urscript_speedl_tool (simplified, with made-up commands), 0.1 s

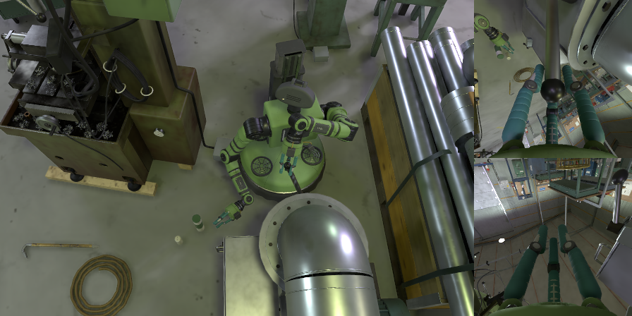R -176 1939 572, -77 -5 -64, 54 47 -70, 20. L 170 1409 652, -17 81 -57, 74 -28 -62, 33. Camera 2234, -3 89 45, 100 3 0

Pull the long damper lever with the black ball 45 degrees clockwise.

right: speedl(in_tool([0.000, 0.000, 0.000, 0.00, 0.00, 0.00]), a=5)
right: rq_move(106)
left: speedl(in_tool([0.000, 0.004, -0.063, -0.02, 0.03, 0.04]), a=5)
left: rq_move(73)
